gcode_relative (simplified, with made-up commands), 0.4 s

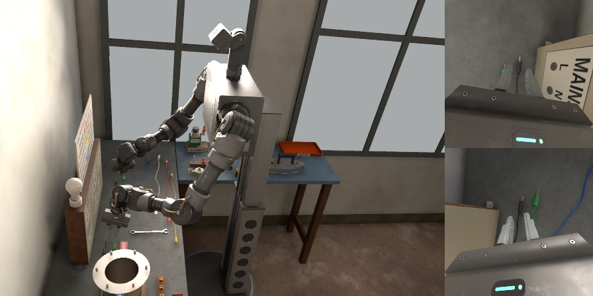R 533 -225 85, 25 -39 -89, -92 -38 -9, 22. L 541 232 73, 27 38 -88, 96 -13 24, 28. Base. Camera 401 1463 1317, -20 -83 -52, -98 16 12

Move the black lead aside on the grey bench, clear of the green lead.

T1 G91 G1 X9.7 Y-22.1 Z-31.0 A0.5 B-0.3 C-18.5 S21.9
T2 G91 G1 X12.0 Y1.8 Z-20.2 A2.2 B2.9 C4.8 S27.8
